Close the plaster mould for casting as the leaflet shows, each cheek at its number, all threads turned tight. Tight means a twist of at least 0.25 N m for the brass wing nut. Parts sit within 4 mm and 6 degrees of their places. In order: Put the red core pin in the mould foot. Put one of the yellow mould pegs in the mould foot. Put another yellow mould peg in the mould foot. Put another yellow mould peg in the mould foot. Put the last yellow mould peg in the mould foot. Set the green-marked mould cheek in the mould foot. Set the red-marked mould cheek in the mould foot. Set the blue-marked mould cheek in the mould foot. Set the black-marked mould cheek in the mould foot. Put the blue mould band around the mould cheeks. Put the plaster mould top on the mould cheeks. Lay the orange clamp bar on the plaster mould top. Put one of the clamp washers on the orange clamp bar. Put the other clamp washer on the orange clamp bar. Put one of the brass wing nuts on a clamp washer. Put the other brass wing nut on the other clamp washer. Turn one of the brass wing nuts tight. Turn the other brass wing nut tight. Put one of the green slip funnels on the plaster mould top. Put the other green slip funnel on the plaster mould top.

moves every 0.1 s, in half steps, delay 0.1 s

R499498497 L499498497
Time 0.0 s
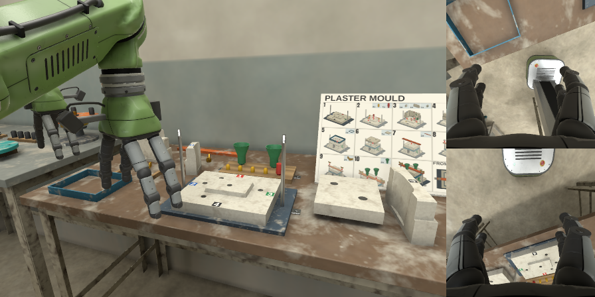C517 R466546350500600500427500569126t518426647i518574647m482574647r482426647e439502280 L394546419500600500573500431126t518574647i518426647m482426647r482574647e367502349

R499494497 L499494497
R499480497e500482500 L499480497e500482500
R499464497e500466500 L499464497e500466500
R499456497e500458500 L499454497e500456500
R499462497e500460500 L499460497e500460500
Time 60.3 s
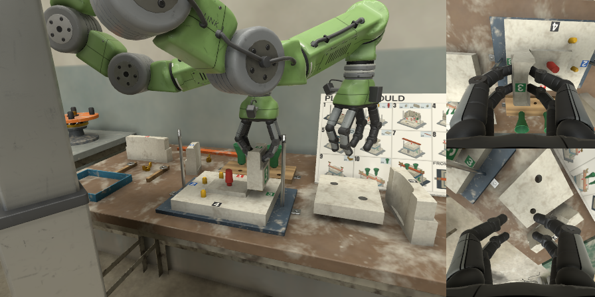C517 R573547401500600500589500546043t518470647i518530646m482529647r482471647e509499361 L522556417499600499407500536019t518518646i518483645m482483645r482518646e446503425

L497524501
L497524501
L498514499i499546468m499545469r499455469
L498504499498500499500
hold
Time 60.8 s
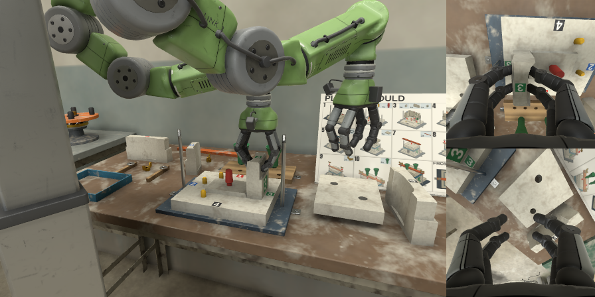C517 R573547401500600500589500546043t518470647i518530646m482529647r482471647e509499361 L522562417499600499407500536019t518518646i518483645m482483645r482518646e446505425

Li499546468m499545469r499455469
Lt501469483i499545471m499543472r499456472
Lt501484494i499524490m499524490r499476490
Lt500501500i500501500m500501500r500499500
Li500499500m500499500r500501500
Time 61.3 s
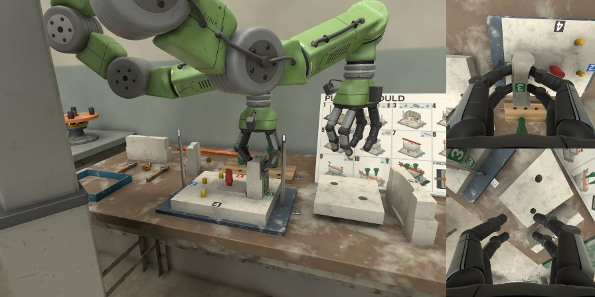C517 R573547401500600500589500546043t518470647i518530646m482529647r482471647e509499361 L522562416500600498407500536021t518519646i518482646m482482646r482518646e446505425

Lt500501500i500499500m500499500r500501500
Lt500501500i500499500m500499500r500501500
Lt500502500i500498500m500498500r500502500
Lt500506500i500494500m500494500r500505500
Lt501505500i500493500m500493500r500505500
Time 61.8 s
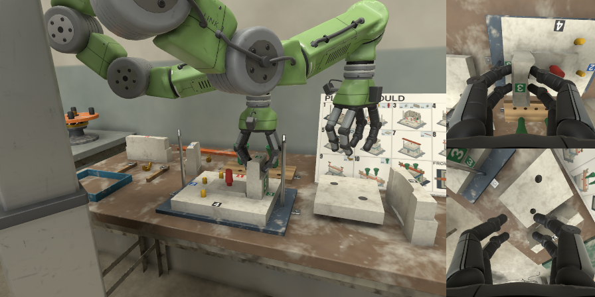C517 R573547401500600500589500546043t518470647i518530646m482529647r482471647e509499361 L522562417499600498407500536027t518522646i518479646m482479646r482522646e446505425

Lt501503500i500495500m500495500
Lm500498500
L498490499
L498476499
L498466499
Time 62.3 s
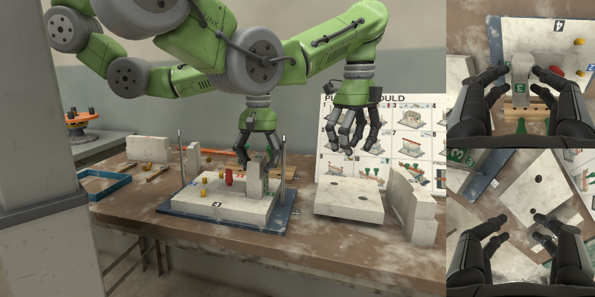C517 R573547401500600500589500546043t518470647i518530646m482529647r482471647e509499361 L522561417500600498407500537037t519526646i518473646m482473646r482526646e446504425

L497464501t500501500i500499500m500499500r500502500
L493466510500498500500t500503500i500497500m500497500r500503500
L487466527500492500500
L477476555502484501500
L468488582502476501500
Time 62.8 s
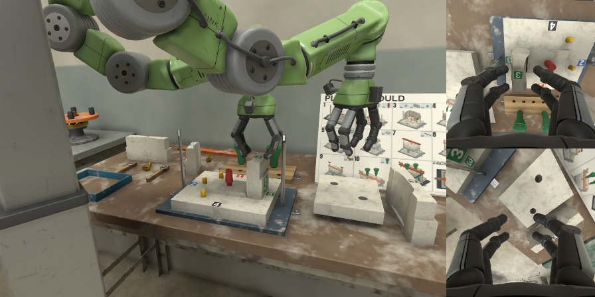C517 R573547401500600500589500546043t518470647i518530646m482529647r482471647e509499361 L521552420500600498406501533042t519529646i518471646m482471646r482529646e444501426

L462500602500470500500
L463508614500466500500
L465514619502466501500e487512513
L467518620502466501500
L468520618502466501500
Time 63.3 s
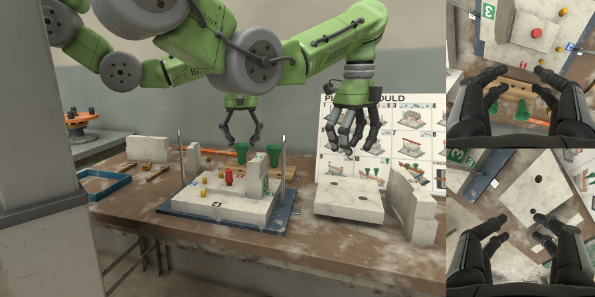C517 R573547401500600500589500546043t518470647i518530646m482529647r482471647e509500361 L512553449500600498400500505043t519529646i518470646m482471646r482529646e438503430

L466520617503466499500
L458520615504466500500
L450518614504464502500
L437516607502464501500
L426512599503466499500
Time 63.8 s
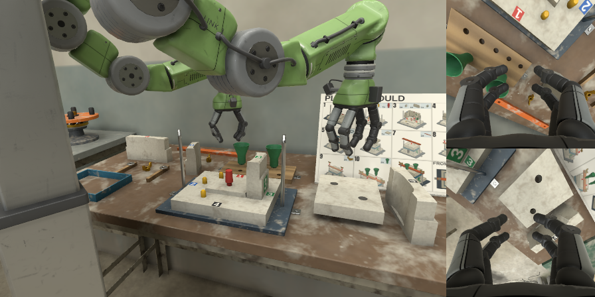C517 R573547401500600500589500546043t518470647i518530646m482529647r482471647e509500361 L501558479500600498404500474043t519529646i518470646m482471646r482529646e439504435

L414508591503466499500
L407504583504464502500
L402502576504464502500
L396500569502466501500
L391500562502466501500
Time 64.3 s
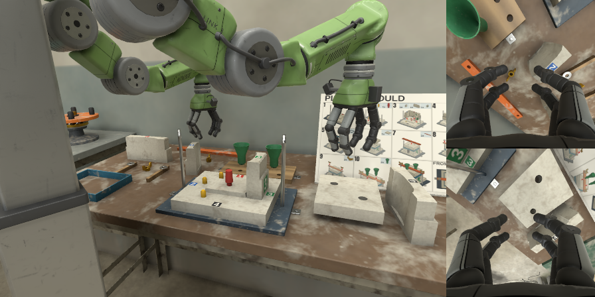C517 R573547401500600500589500546043t518470647i518530646m482529647r482471647e509500361 L478560502501600499417500445043t519529646i518470646m482471646r482529646e435504438

L386500557501464503500
L385498552501464503500
L385498547502464501500
L384498545504464502500
L383500542501464503500
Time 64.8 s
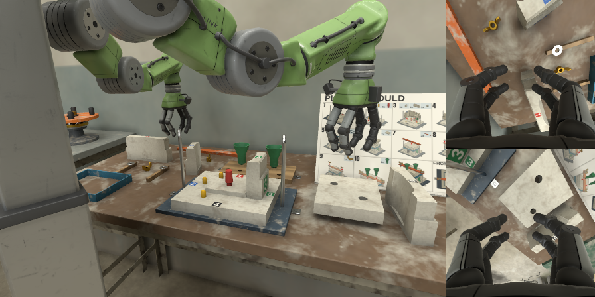C517 R573547401500600500589500546043t518470647i518530646m482529647r482471647e509500361 L448560516501600499439500421043t519529646i518470646m482471646r482529646e431504442

L391500539501468503500
L402500534501472503500
L425500525501478503500
L447500516501484503500
L470500510502492501500
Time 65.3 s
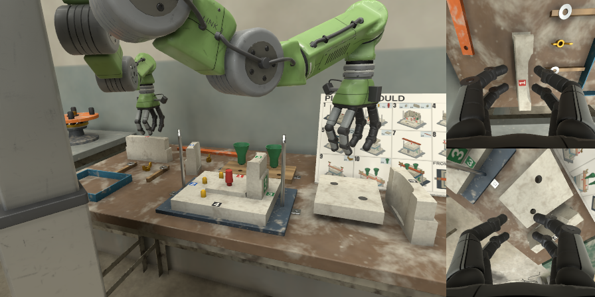C517 R573546401500600500589500546043t518470647i518530646m482529647r482471647e509500361 L424561525501600499460500408043t519529646i518470646m482471646r482529646e427503449

L487498503502496501500
L498498499
hold
hold
hold
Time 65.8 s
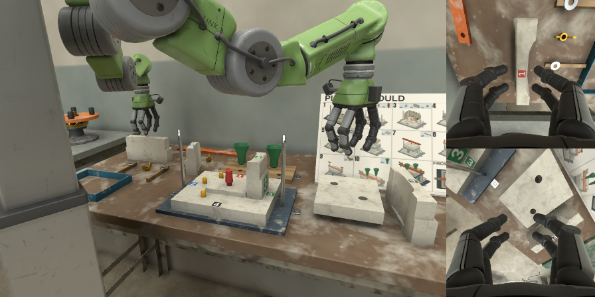C517 R573547401500600500589500546043t518470647i518530646m482529647r482471647e509500361 L421561526500600500463500407043t519529646i518470646m482471646r482529646e427503450

L497512496
L497528496
L497536496
L499536497t500498500i500502500m500502500r500498500
L499534497t500496500i500504500m500504500r500496500
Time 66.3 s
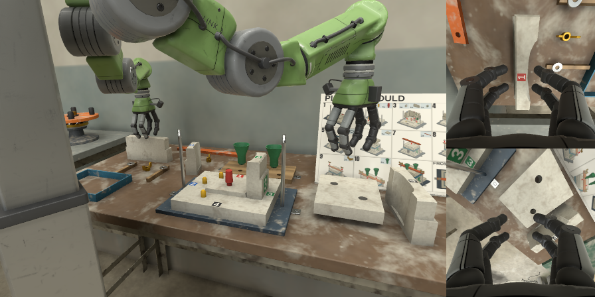C517 R573547401500600500589500546043t518470647i518530646m482529647r482471647e509500361 L421567526500600500463500407043t519529646i518470646m482471646r482529646e427505449

L499528497t500496500i500504500m500504500r500496500
L499516497t500496500i500504500m500504500r500496500
Lt500496500i500504500m500504500r500496500
Lt500496500i500504500m500504500r500496500
Lt500496500i500504500m500504500r500496500
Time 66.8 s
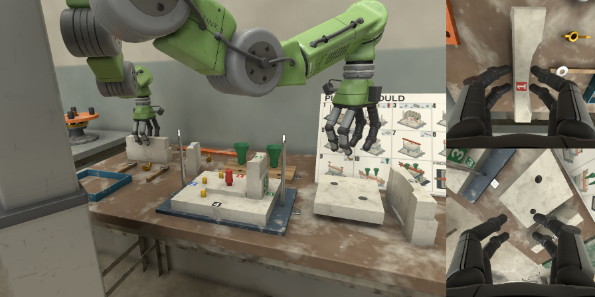C517 R573547401500600500589500546043t518470647i518530646m482529647r482471647e509500361 L421572526500600500463500407031t519523646i518476646m482476646r482523646e427506449

Lt500496500i500504500m500504500r500496500
Lt500496500i500504500m500504500r500496500
Lt500499500i500504500m500504500r500496500
L501498498t500501500i500504500m500504500r500501500
Lt500494498i500508497m500508497r500491497
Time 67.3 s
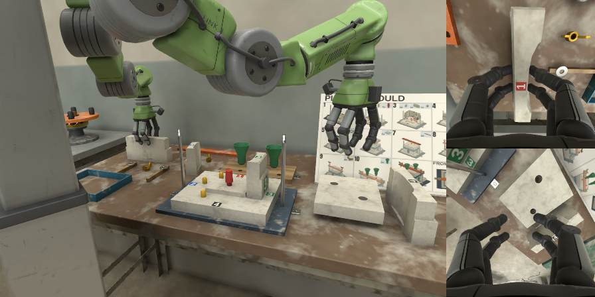C517 R573547401500600500589500546043t518470647i518530646m482529647r482471647e509500361 L421572526500600500463500407022t519520647i518482647m482482647r482520647e427506449

Lt500479491i500526487m500526487r500472486
Lt500468483i500541474m500541474r500456473
Lt500466479i500544469m500544469r500454468
Lt500467480i500544470r500455469
Lm500544470r500456470
Lt500468481
hold
L501488498
L501474498
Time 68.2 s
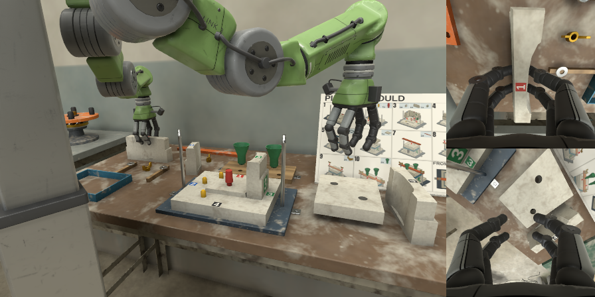C517 R573547401500600500589500546043t518470647i518530646m482529647r482471647e509500361 L421572526500600500463500407017t518516645i518483645m482483645r482516645e427506449

L511460496
L531456491
L559452485
L584450480
L599450476
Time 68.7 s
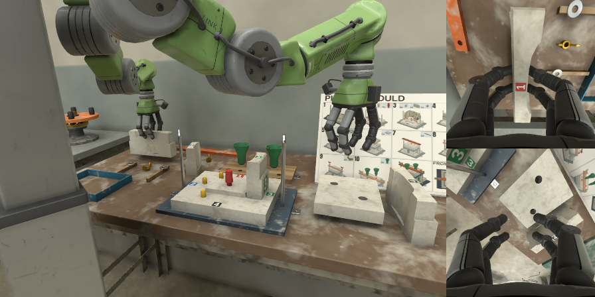C517 R573546401500600500589500546043t518470647i518530646m482529647r482471647e509500361 L430563524500600500463500407017t518516645i518483645m482483645r482516645e430503446

L608452472500500500500
L611450471
L610448468
L609448465
L607450460
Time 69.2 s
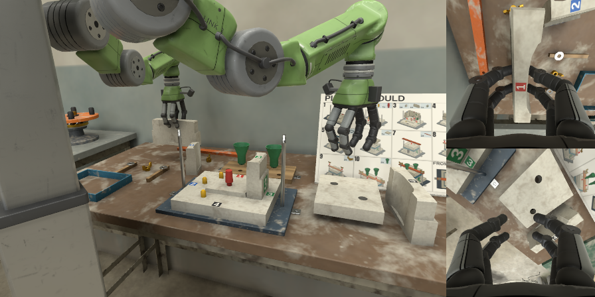C517 R573547401500600500589500546043t518470647i518530646m482529647r482471647e509500361 L458551517499600500463500407017t518516645i518483645m482483645r482516645e435497444

L607452453
L604456445
L603462438
L598470430
L593478421
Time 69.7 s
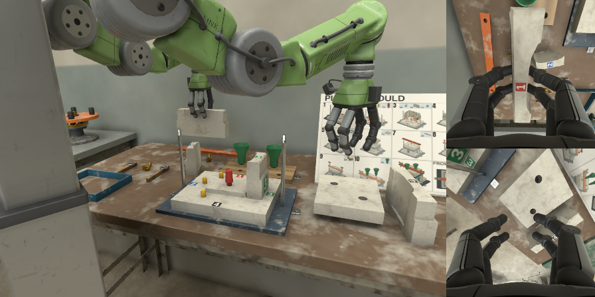C517 R573547401500600500589500546043t518470647i518530646m482529647r482471647e509500361 L486542503499600501463500407017t518516645i518483645m482483645r482516645e441491442

L586486413
L575496404
L559506395
L543516387
L527524384
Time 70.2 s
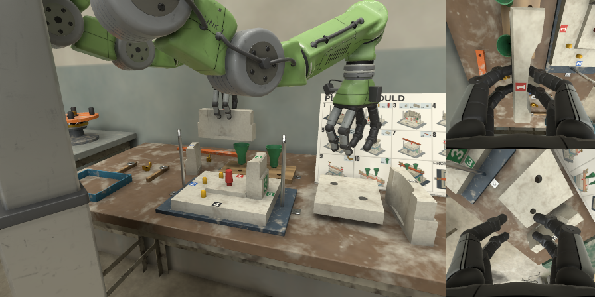C517 R573547401500600500589500546043t518470647i518530646m482529647r482471647e509500361 L505542479499600501463500407017t518516645i518483645m482483645r482516645e441489435

L514530382
L505534384
L503532392
L505528406
L504522426
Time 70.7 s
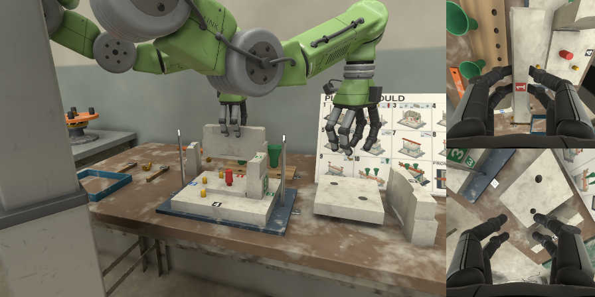C517 R573547401500600500589500546043t518470647i518530646m482529647r482471647e509500361 L509551450500600501463501407017t518516645i518483645m482483645r482516645e434491428

L502514447
L502506470
L500500487
hold
hold
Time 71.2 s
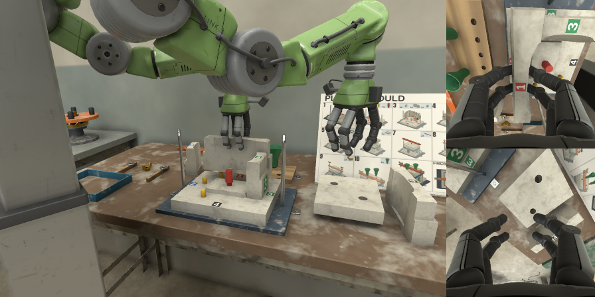C517 R573547401500600500589500546043t518470647i518530646m482529647r482471647e509500361 L510554440500600500463500407017t518516645i518483645m482483645r482516645e433491428

hold
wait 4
L494504495
Re502498501 L492512489e492514498
Re502496501 L493516492e494520499
L497516496
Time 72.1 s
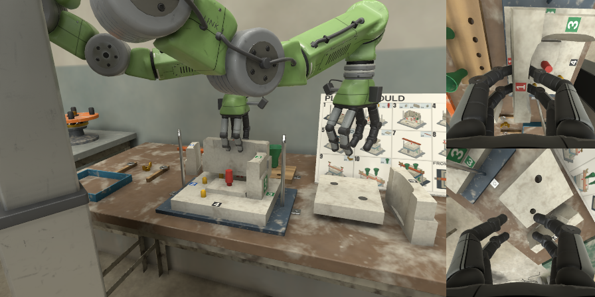C517 R573547401500600500589500546043t518470647i518530646m482529647r482471647e509499361 L509557439500600500463500407017t518516645i518483645m482483645r482516645e432494428

L498518499
L498520499
L498512499
L498500499501498498500
Li500545469m500545469
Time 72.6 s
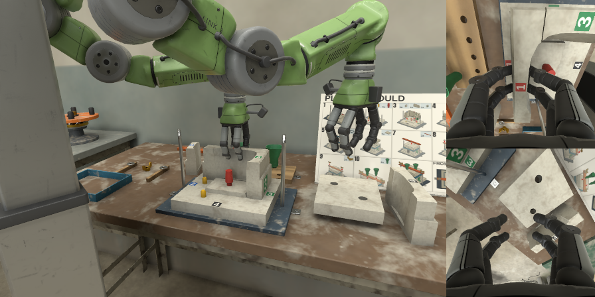C517 R573547401500600500589500546043t518470647i518530646m482529647r482471647e509499361 L509561439500600500463500407017t518516645i518483645m482483645r482516645e432496428

L496498498500500500500
L498502499t500475487i500536479m500536479r500465480
Lt500491497i500514495m500514495r500487495
Lt500501500i500500501m500500501r500500501
Lt500501500i500499500m500499500r500501500
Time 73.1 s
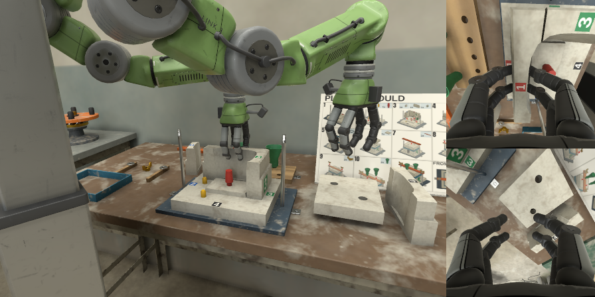C517 R573547401500600500589500546043t518470647i518530646m482529647r482471647e509499361 L509561439500600500463500407019t518517646i518482646m482482646r482517646e432496428

Lt500501500i500499500m500499500r500501500
Lt500501499i500499499m500498499r500501499
Lt500506500i500495500m500495500r500506500
Lt500508500i500493500m500493500r500508500
Lt500506501i500494501m500495501r500506501
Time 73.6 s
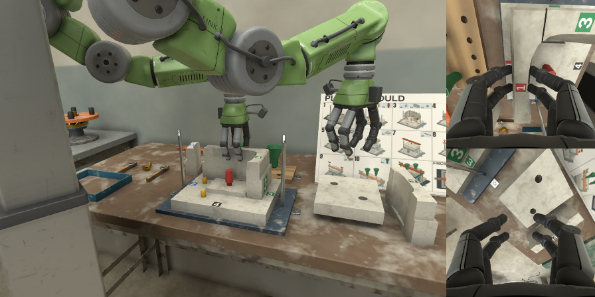C517 R573547401500600500589500546043t518470647i518530646m482529647r482471647e509499361 L509562439500600500463500407028t518522645i518478646m482478646r482522646e432496428

Lt500502501
L496496498
L498484499
R496498503 L498472499
R484498514500490500500 L498464499
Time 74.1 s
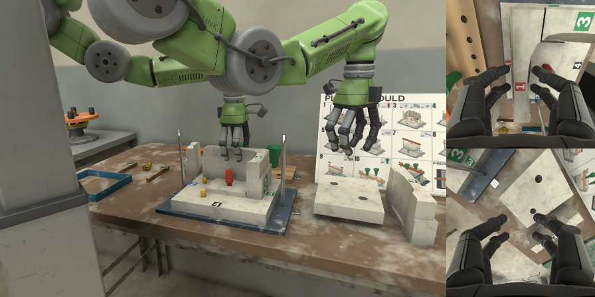C517 R573547401500600500589500546043t518470647i518530646m482529647r482471647e509499361 L509560439500600500463500407037t518526646i518474647m482474647r482526647e432495427

R470498529500478500500 L497464501
R452498547500464500500 L496466516500496500500
R436498564500452500500 L493474537500490500500
R422498579500442500500 L491486563500482500500
R412500586500436500500 L487500588500476500500
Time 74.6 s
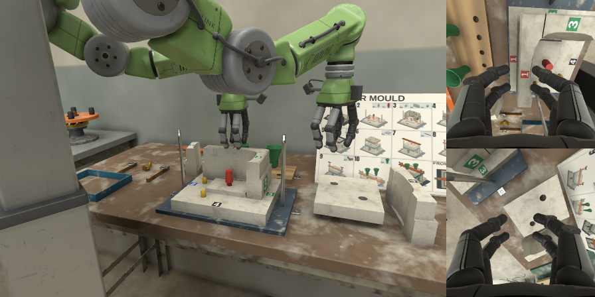C517 R562546413500600500572500570043t518470647i518530646m482529647r482471647e505499364 L508552444501600500468500405036t518526646i518474647m482474647r482527647e433492428

R408502586502432501500 L486508607500472500500
R406502585502432501500 L483514619500470500500
R403504581502432501500 L477514621502468501500
R403506577501432503500 L468514618502468501500
R400508575501432503500e484490532 L454510614503466499500
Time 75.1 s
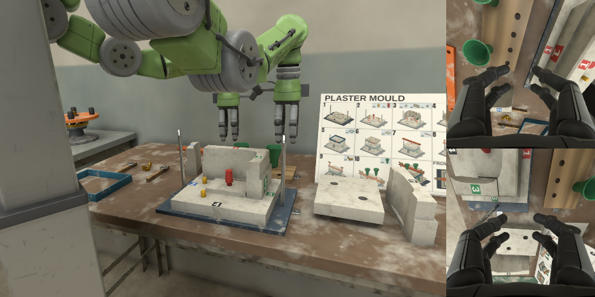C517 R538547435501600500518500598043t518470647i518530646m482529647r482471647e500499370 L504555473500600499494499400036t518526646i518474647m482474647r482527647e439493434

R398508574502432501500 L442508607503466499500
R399510572502434501500 L425504596502468501500
R399514572502432501500 L410500587502468501500
R401516573502432501500 L400496575502466501500
R401518573502432501500 L395494566504468502500
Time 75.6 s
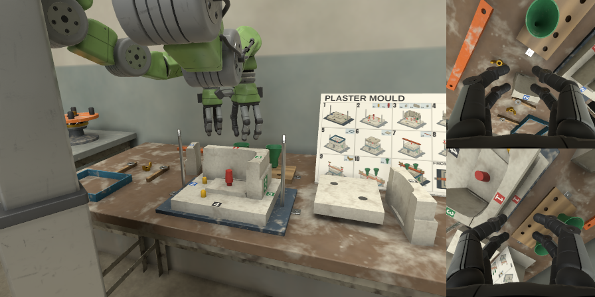C517 R512551455501600500457501590043t518470647i518530646m482529647r482471647e495497382 L486556500501600499524499403036t518526646i518474647m482474647r482527647e438493439

R402520574502434501500 L392492560504468502500
R402522574502434501500 L388490554502468501500
R403522572501434503500 L386490548502468501500
R406520571501434503500e465466574 L385488545501466503500
R416516565502440501500 L385486543501466503500
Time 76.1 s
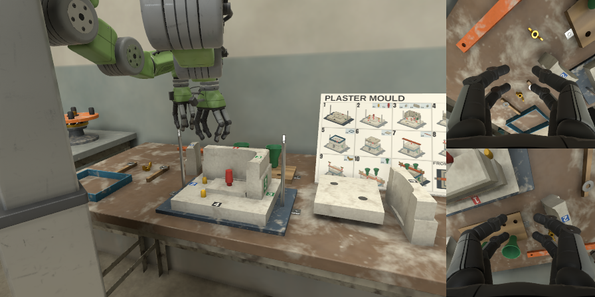C517 R486557475501600499413501550043t518470647i518530646m482529647r482471647e487491401 L457554515501600500551499414036t518526646i518474647m482474647r482527647e433492442

R429514556504448502500 L386486539501468503500
R448510541504462502500 L397488531502472501500
R467506526502476501500 L413488526502476501500
R483502512502488501500 L436490517501480503500
L457492510499486502500
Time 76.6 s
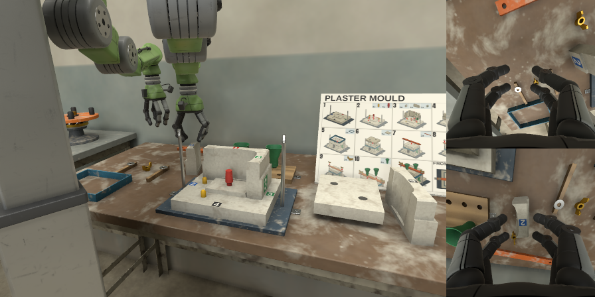C517 R471560487501600499401501515043t518470647i518530646m482529647r482471647e481485412 L430552525501600500572499430036t518526646i518474647m482474647r482527647e429490448

L479494503
R502498496502500501500 L492496498
hold
hold
hold
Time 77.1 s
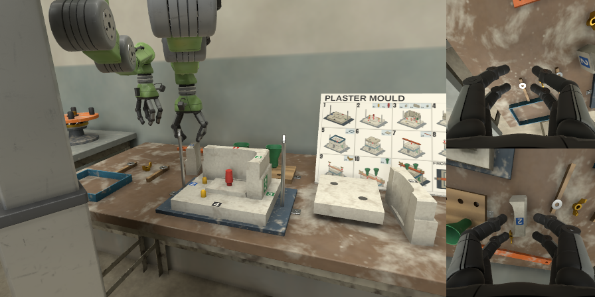C517 R471560488500600500401500514043t518470647i518530646m482529647r482471647e481485411 L426551526501600499575499434036t518526646i518474647m482474647r482527647e428490449

L501498498
R502498496 Le499540502
R503498495 Le499542502
hold
hold
hold
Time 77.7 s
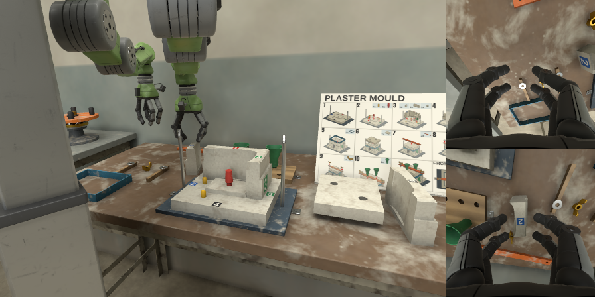C517 R471560487500600500401500514043t518470647i518530646m482529647r482471647e481485411 L426551526500600499575499434036t518526646i518474647m482474647r482527647e428491449

R500514496
R500530496500498500500
R500538496
R499536497t500503500i500497500m500497500r500503500
R499534497t500505500i500495500m500495500r500505500
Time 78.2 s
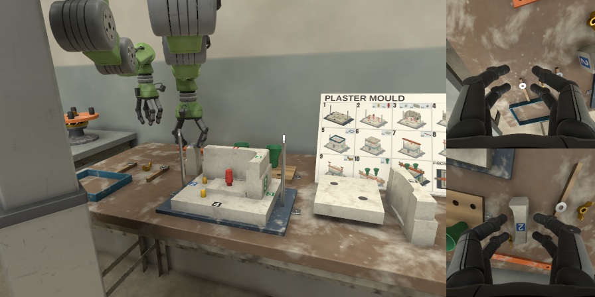C517 R471567487500600500401500513042t518471647i518529646m482529647r482471647e481487412 L426551526500600499575499434036t518526646i518474647m482474647r482527647e428491449

R499528497t500505500m500495500r500505500
R499516497t500505500i500495500m500495500r500505500
Rt500505500i500495500m500495500r500505500
Rt500505500i500495500m500495500r500505500
Rt500501500i500495500m500495500r500505500
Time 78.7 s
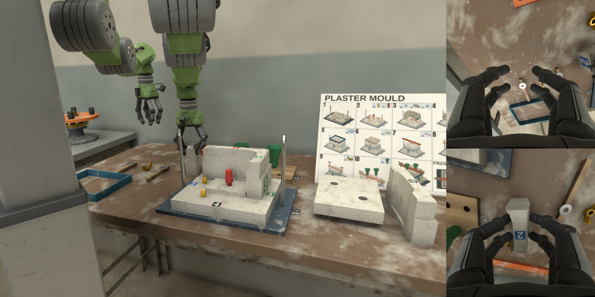C517 R471572487500600500401500513026t518479647i518521646m482521647r482478647e481488413 L426551526500600499575499434036t518526646i518474647m482474647r482527647e428491449

Ri500495500m500495500r500506500 Lt500501500i500499500m500499500r500501500
Ri500495500m500499500r500501500 Lt500512502i500488502m500488502r500512502
Rt500505499i500497499m500496499r500506498 Lt500538501i500463501m500462501r500537501
Rt500506498m500495498 Lt500558490i500441491m500441491r500558491
Lt500558480i500439480m500439480r500560480
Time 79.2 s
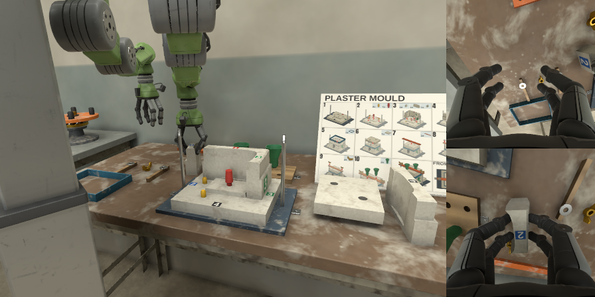C517 R471572487500600500401500513023t518480647i518519647m482519647r482480647e481488413 L426551526500600499575499434109t518563647i518439648m482439648r482561648e428491449

Ri500496498r500506498 Lt500537481i500458480m500459480r500542480
Lt500517488
Rt500503499
Lt500506494m500497498
Lt500501498
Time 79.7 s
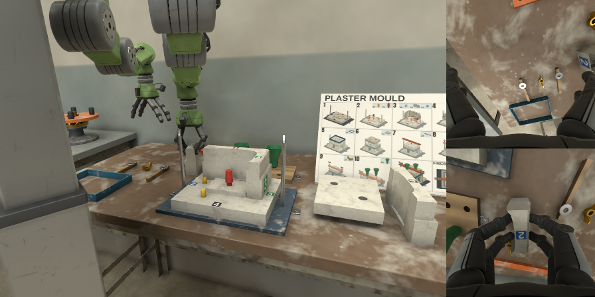C517 R471572487500600500401500513023t518480646i518519646m482519647r482480647e481488413 L426551526500600499575499434126t518601627i518398629m482399630r482602629e428491449

R499496497t500518493i500476490m500475489r500525489
R500482496t500530485i500460476m500459475r500541475
R501464494t500535480i500454468m500453467r500547467
R504446482500504500500
R510434462500506500500i500455469m500454468r500546468 Lt500497502i500503502m500504502r500497502
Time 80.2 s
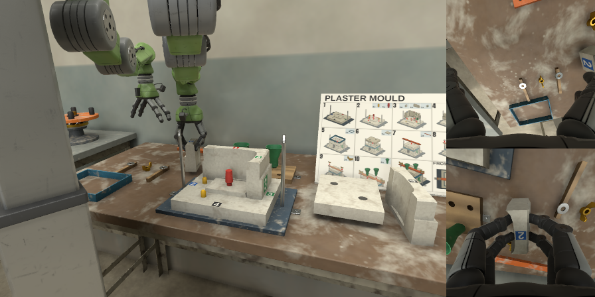C517 R471566486500600500401500514019t518482646i518517645m482518646r482482646e481488410 L426551526500600499575499434126t518601627i518398629m482397628r482602629e428491449

R513420442500508500500r500546469 Lt500494504i500509507m500510507r500491507
R517412426500510500500t501533481 Lt500498501i500502501m500502501r500498501
R518408420498512499500 Lt501500500i500500499m500499499r500499500
R517406417497514501500 Li500498498r500502498
R519408418497512501500
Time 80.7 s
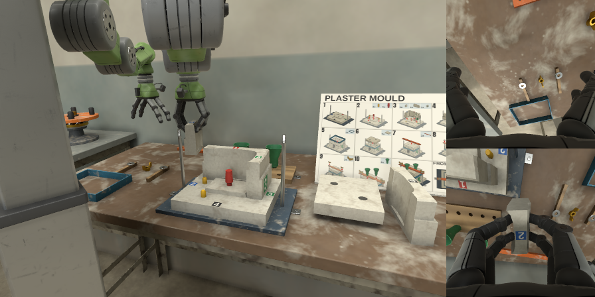C517 R476543468500600501403499524019t518482646i518518645m482518646r482483646e484490391 L426551526501600499575499434126t519598629i518402631m482402632r482598632e428491449

R526416417498510499500
R535440412496508498500 Lt499500500
R539464408496508498500 L499498497502500501500
R526486399498508499500
R510498395497508501500
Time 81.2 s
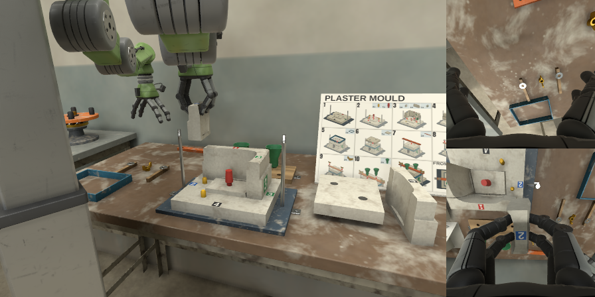C517 R483530445500600502405499531019t518482646i518518645m482518646r482483646e488488370 L426551526500600500575500434126t518598629i518401631m482402632r482598631e428491449

R494512405497508501500
R488526427496506498500
R491548455496506498500
R499566479
R505578498
